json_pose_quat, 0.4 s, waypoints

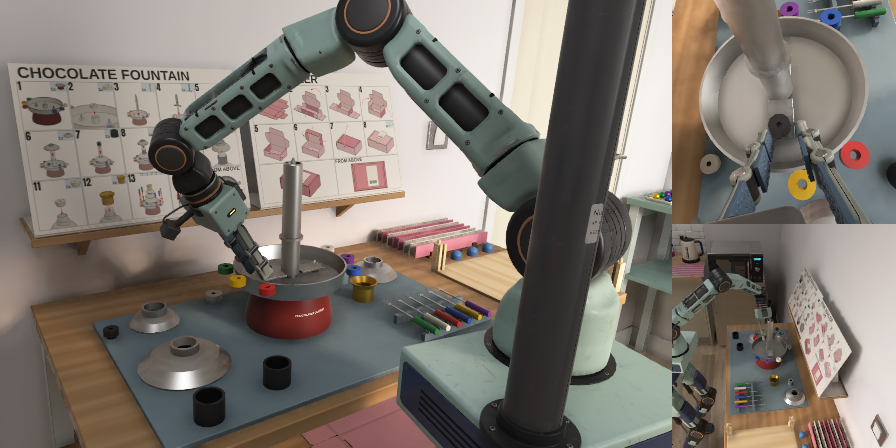R 521 212 983, 20 -53 -82, -94 -35 0, 29. Base. Camera -390 497 1358, 86 -42 -29, -42 -90 5
{"arm": {"position": [0.521, 0.212, 0.983], "rotation": [0.170, 0.785, -0.545, 0.243], "gripper": 0.029}, "base": [0.000, 0.000, 0.000]}

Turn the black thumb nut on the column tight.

{"arm": {"position": [0.536, 0.188, 0.983], "rotation": [0.169, 0.784, -0.546, 0.242]}}
